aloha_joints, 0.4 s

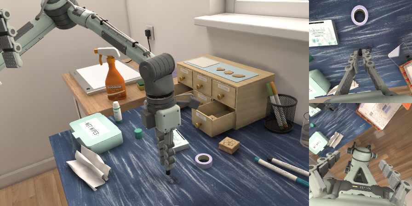R joints 147 8 -102 79 -35 98 -110, 401 68 354, 0 0 -100, 0 -100 0, 116. L joints -47 136 33 93 121 -68 73, 572 318 45, 0 0 -100, 71 -71 0, 12. Torso joints 237. Camera 722 -155 452, -30 85 -44, 95 28 -10
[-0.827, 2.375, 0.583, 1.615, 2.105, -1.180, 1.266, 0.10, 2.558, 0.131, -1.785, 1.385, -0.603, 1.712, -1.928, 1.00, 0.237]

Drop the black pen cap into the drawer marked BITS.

[-0.768, 2.375, 0.587, 1.589, 2.115, -1.247, 1.244, 0.08, 2.557, 0.131, -1.785, 1.384, -0.604, 1.712, -1.927, 1.00, 0.237]
